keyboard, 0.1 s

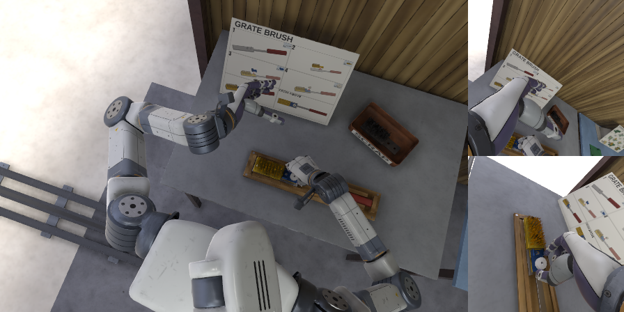R 217 1239 258, 1 100 0, -57 1 82, 22, tips 15 21 124, 15 72 126, 6 44 74, -10 40 64, -21 39 59. L 108 849 362, 94 35 3, 14 -27 -95, 96, tips 15 12 123, 21 -106 124, 4 -106 125, -13 -107 122, -28 -104 102. Base. Camera 1300, 1 97 26, 100 -1 0

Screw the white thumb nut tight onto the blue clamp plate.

R> q11 x1 ring 0 0 1
